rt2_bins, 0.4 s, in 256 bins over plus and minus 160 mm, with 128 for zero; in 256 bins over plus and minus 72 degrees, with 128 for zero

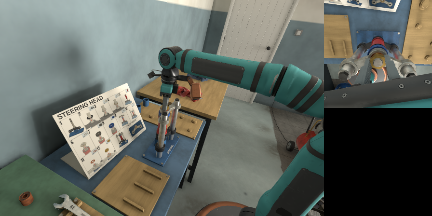R 593 105 250, 0 0 -100, 63 -78 0, 31. Camera 124 575 642, 61 -59 -52, -64 -76 11

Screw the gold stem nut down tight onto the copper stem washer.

0 128 128 128 128 128 120 205
